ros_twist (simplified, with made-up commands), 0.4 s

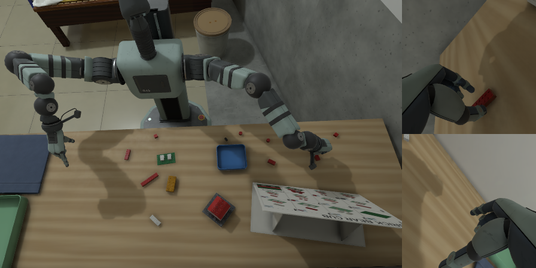R 439 -297 163, 5 0 -100, 100 0 5, 61, tips 13 -11 103, 13 89 104, 5 37 62, -9 33 55. L 425 692 32, 0 6 -100, 23 -97 -6, 16, tips 13 -20 105, 13 -59 105, 5 -36 62, -8 -34 56. Base. Camera 786 239 1037, -42 -3 -91, 2 100 -4

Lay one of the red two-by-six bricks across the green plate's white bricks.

right_twist: {linear: {x: 0.000, y: 0.000, z: 0.000}, angular: {x: 0.00, y: 0.00, z: 0.00}}
right_gripper: {position: 0.061}
right_thumb: {thumb_x: 0.000, thumb_y: 0.000, thumb_z: 0.000}
right_index: {index_x: 0.000, index_y: 0.000, index_z: 0.000}
right_middle: {middle_x: 0.000, middle_y: 0.000, middle_z: 0.000}
right_ring: {ring_x: 0.000, ring_y: 0.000, ring_z: 0.000}
left_twist: {linear: {x: -0.004, y: 0.002, z: -0.040}, angular: {x: 0.00, y: 0.00, z: 0.00}}
left_gripper: {position: 0.015}
left_thumb: {thumb_x: 0.000, thumb_y: 0.000, thumb_z: 0.000}
left_index: {index_x: 0.000, index_y: 0.000, index_z: 0.000}
left_middle: {middle_x: 0.000, middle_y: 0.000, middle_z: 0.000}
left_ring: {ring_x: 0.000, ring_y: 0.000, ring_z: 0.000}
cmd_vel: {linear: {x: 0.000, y: 0.000}, angular: {z: 0.000}}
